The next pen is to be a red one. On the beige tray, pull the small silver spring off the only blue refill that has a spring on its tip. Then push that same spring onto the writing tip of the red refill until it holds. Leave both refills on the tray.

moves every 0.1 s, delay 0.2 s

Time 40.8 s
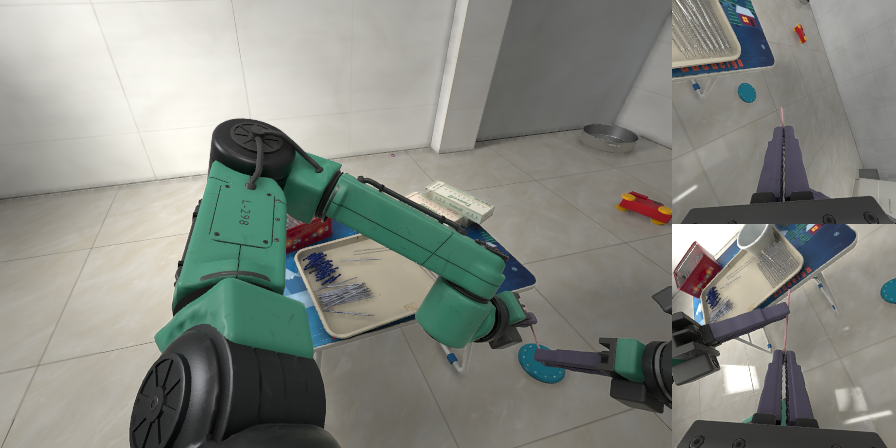C537 R578613320465575556585550485004e577539221 L581613336574556538563423490002e477542333

R501499507
R501499506
R501499504
R500499502
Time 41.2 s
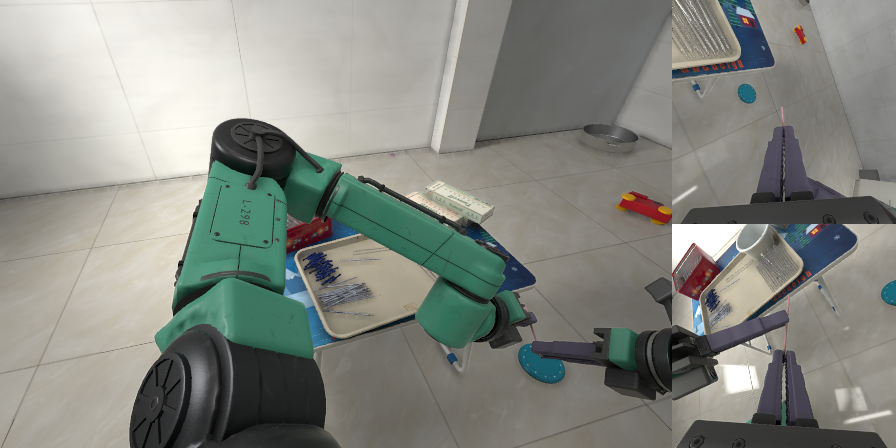C537 R579613323465575556585550485004e575542224 L581613336574556538563423490002e477542333

R501498502
hold
hold
R500499501501501499510
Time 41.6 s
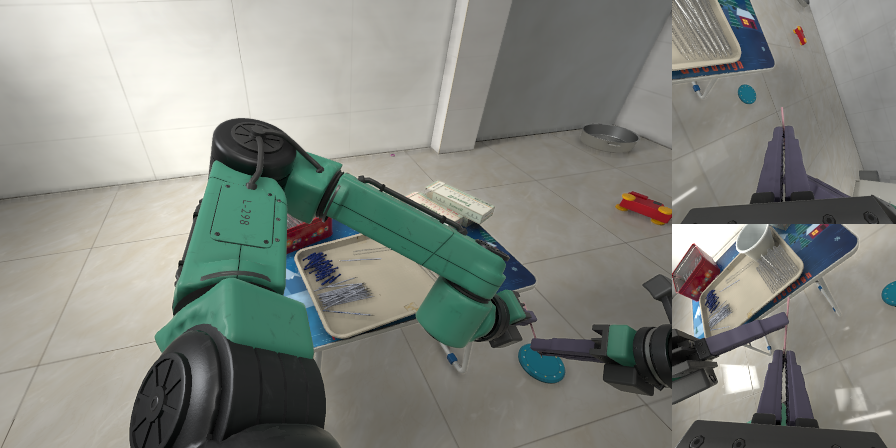C537 R579613324465575556585550486004e574543225 L581612337573556539563423490002e477542333

hold
R500498501501500500500
hold
R500499499
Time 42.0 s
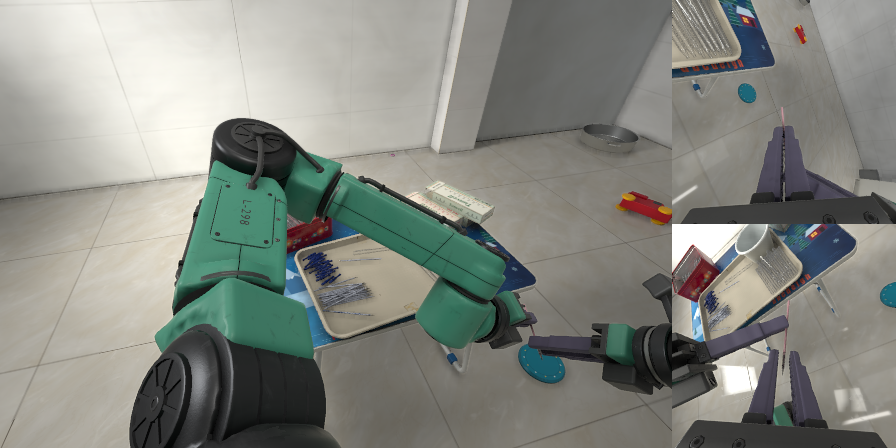C537 R579613325466575556586550485014e574543225 L581613336574556538563423490002e477542333

R501497498
R503494497
R505490496
R506487496
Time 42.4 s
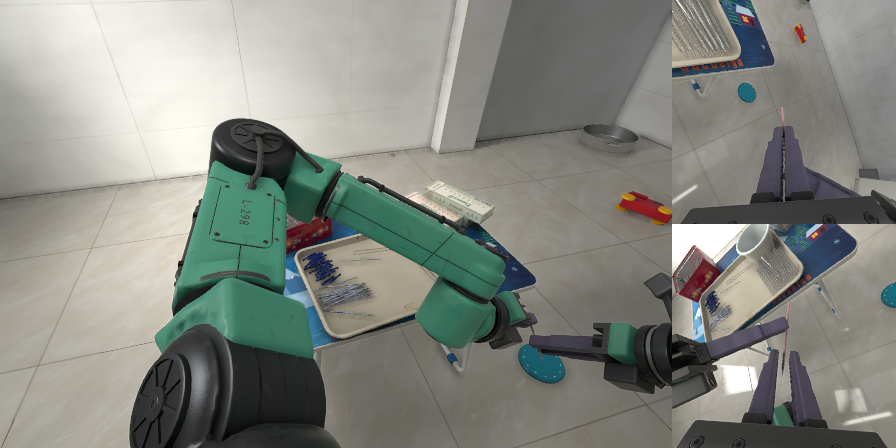C537 R579612324465575556585550486014e574543225 L581613336574556538563423490002e477542333

R505488496
R503491497
hold
hold
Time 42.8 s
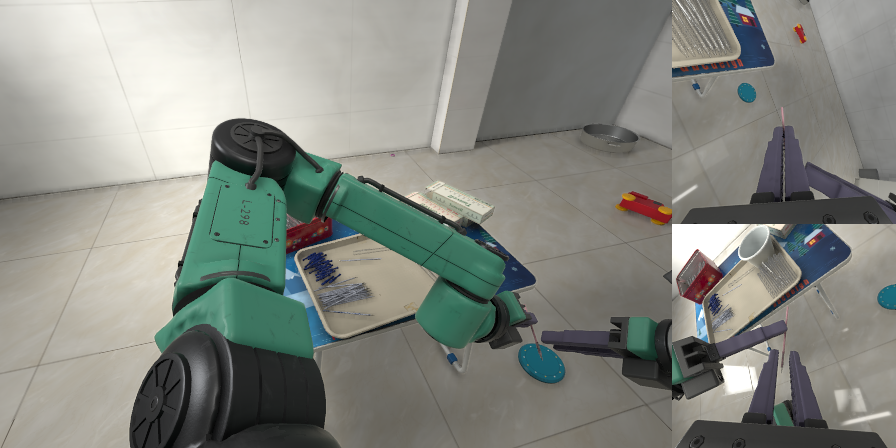C537 R582608323466575556585550486014e575541224 L581613336574556538563423490002e477542333

hold
hold
R500498495500500500540 L498499502501499502500
R500497491500500500540 L494499506501498504500
R500497484500500500540 L489500512501497507500
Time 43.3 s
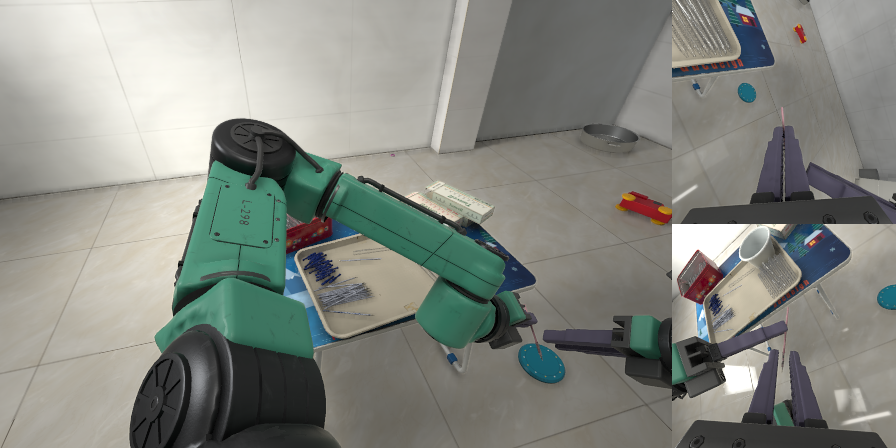C537 R582607323465575556585550486014e575541224 L581613336574556538563423490002e477542333

R499498477500500500540 L483502518502495510500
R498500469500500500514e511481475 L476504525502493512500e492498498
R496503465 L471506531502492514500e489502498
R495504467 L467507537501492515500e486510498
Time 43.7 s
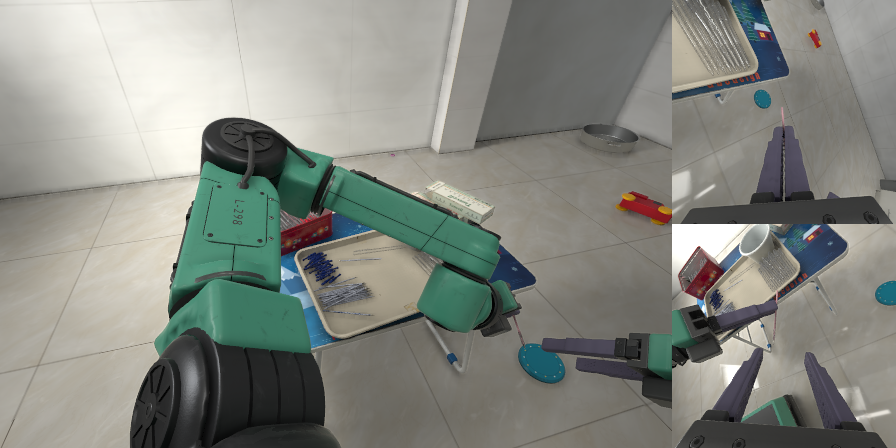C537 R582607315466575556585550485061e579536217 L575614343563564543573432493002e475542333

R496504472e509494477 L465510538501492515500e486510498
R497503481 L463512538500493515500e495498498
R498502488 L463513538500493515500e501490499
L463513538500492515500e504492500
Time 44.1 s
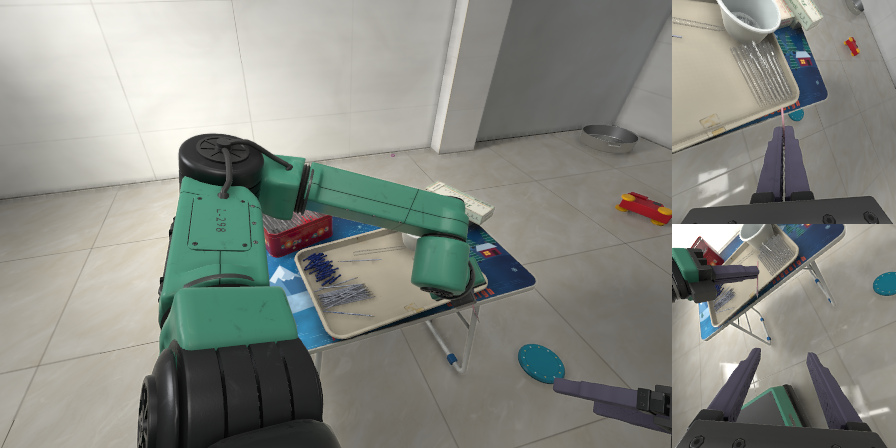C537 R581609302466575557585550485061e583530206 L561619358543575550587450501002e469546332

R499499498500500500500 L464515536500492515500e505498501
R500499499 L467515533499493515500e514498503
L470515530499493515500
L475516524498492515500
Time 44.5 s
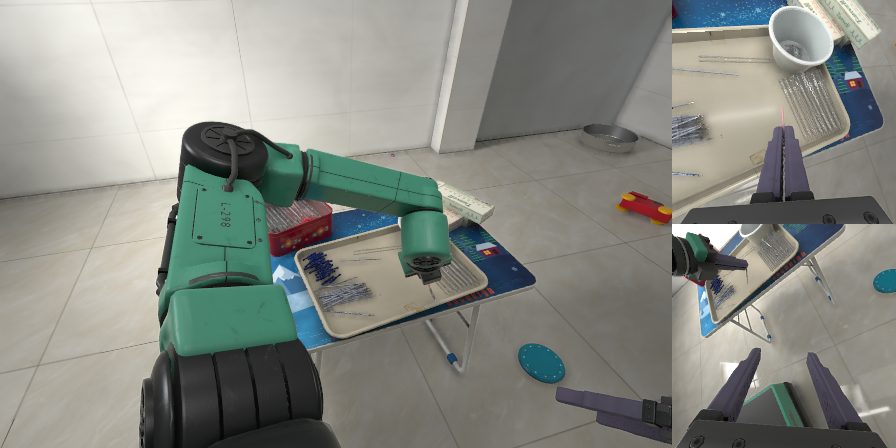C537 R580609300466575556585550485061e584529203 L547624373522582552594468511002e469543332

L482515518498493514500
L489514511498494512500
L493513506499496509500
L496511503499498505500
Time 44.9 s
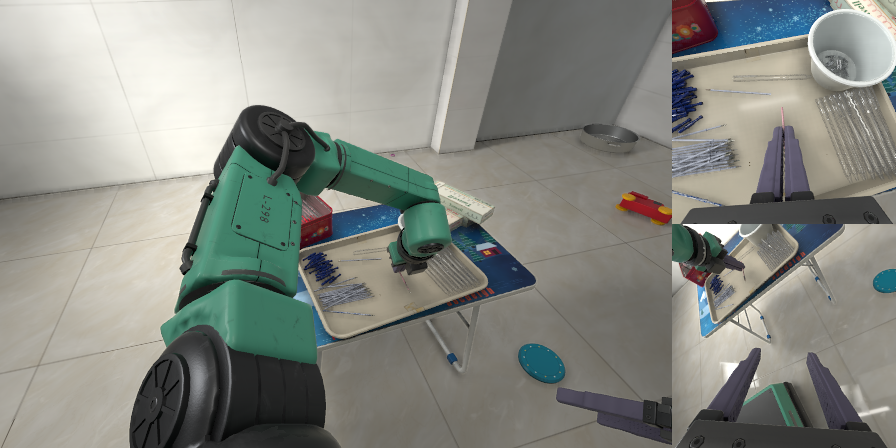C537 R581609300466575556585550485061e584529203 L535633385494586550597493523002e481539333

L498509501
L499505499500499500500
L499502499
hold
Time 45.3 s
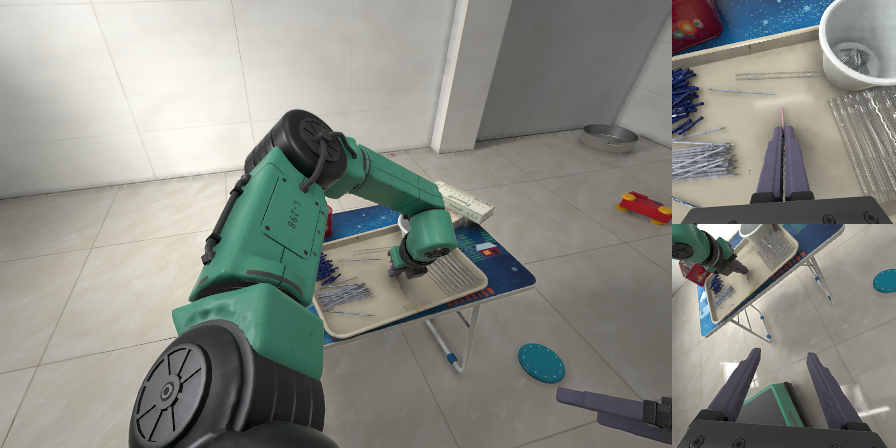C537 R581609300466575556585550485061e584529203 L533638386487587548596500527002e490540334

L499500500500500500510
L499500500500500500508
hold
hold
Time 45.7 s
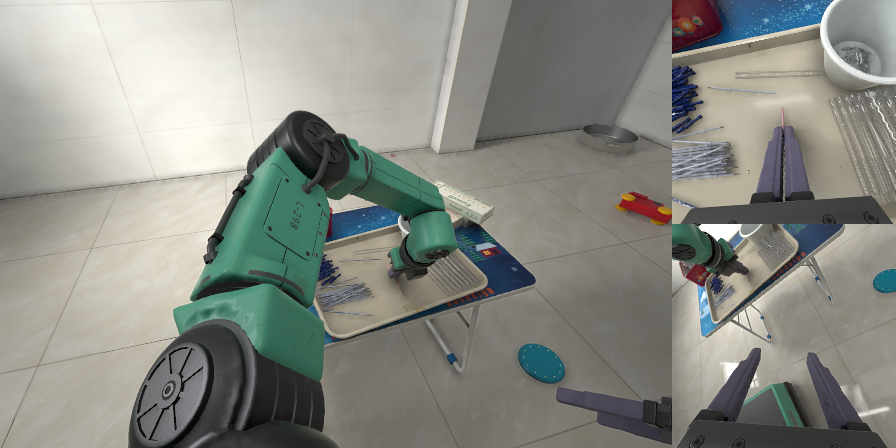C537 R581609300466575556585550485061e584529203 L534638386486587548596500527002e491541334

hold
hold
hold
L499497499
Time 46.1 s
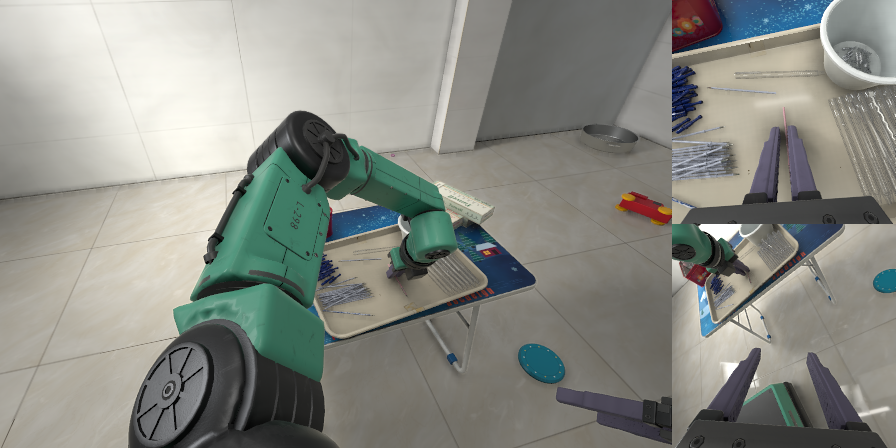C537 R581609300466575556585550485061e584529204 L534638386486587548596500527010e491541334

L499493499
L499485498
L498478496
L496471490
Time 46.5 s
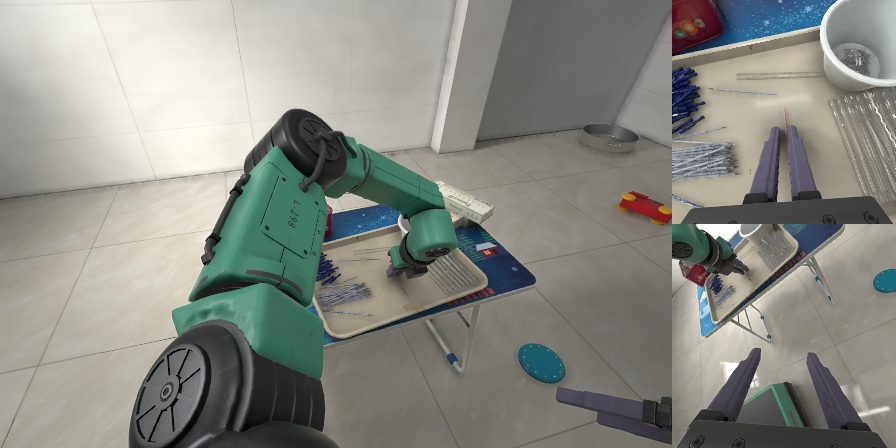C537 R581609300466575556585550485061e584529203 L533636386486587548596500527010e490540333

L493468485500500500540
L491469482500500500540
L491473482500500501540
L492480485500500501530
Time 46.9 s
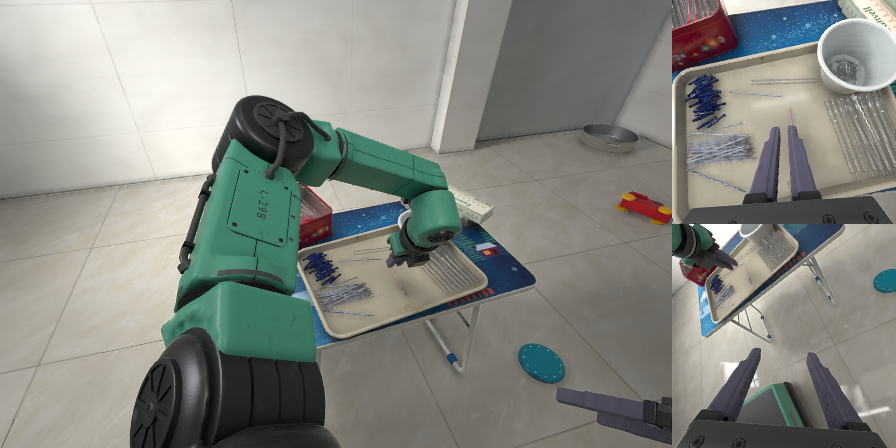C537 R581609300466575556585550485061e584529203 L532624382487587548596499526015e481536333

L494488490
L496494494
hold
hold
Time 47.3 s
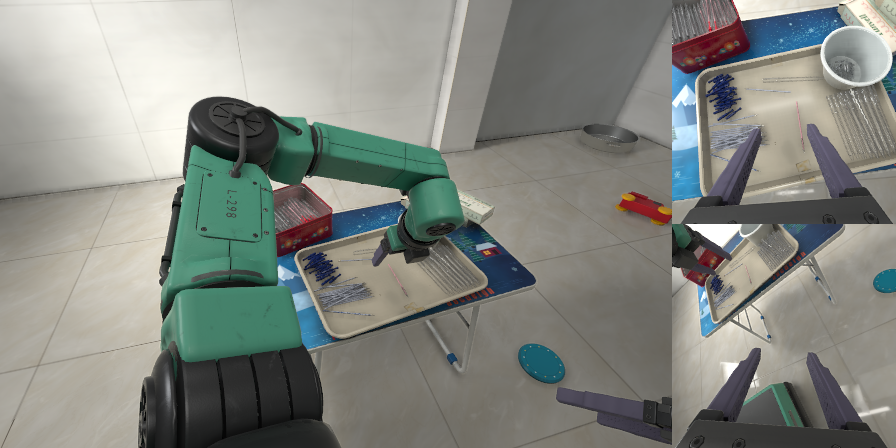C537 R581609300466575556585550485061e584529203 L529617376487587548597500526060e473536331

hold
hold
hold
hold
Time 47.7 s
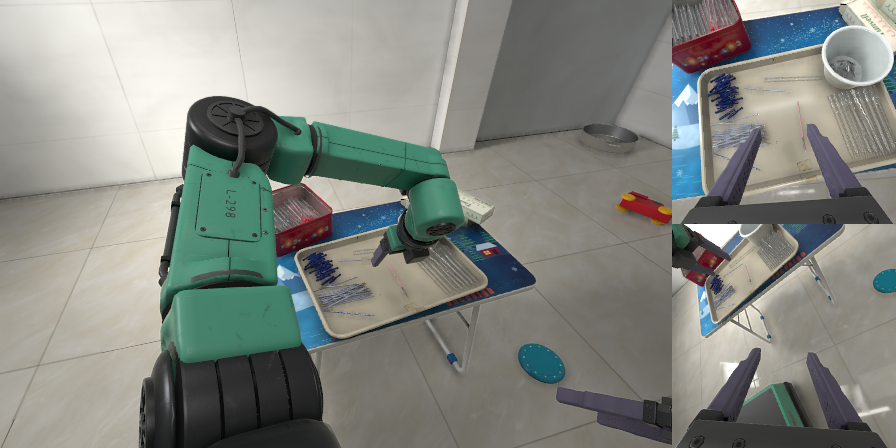C537 R581609300466575556585550485061e584529203 L529617376487587548596500526060e473536331

hold
hold
hold
hold
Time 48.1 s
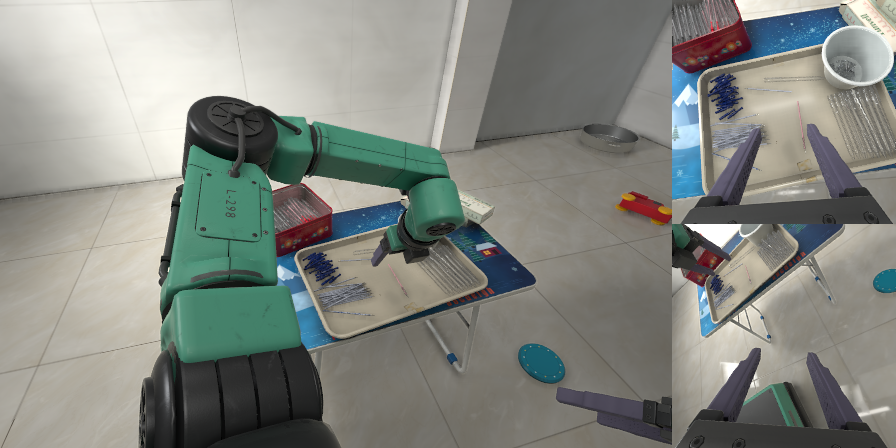C537 R581609300466575556585550485061e584529203 L529617376487587548596500526060e473536331

hold
hold
hold
hold
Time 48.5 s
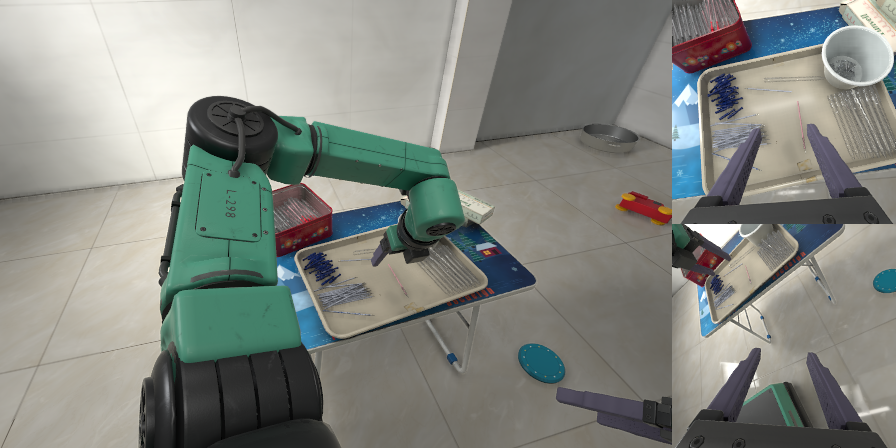C537 R581609300466575556585550485061e584529203 L529617376487587548596500526060e473536331

done
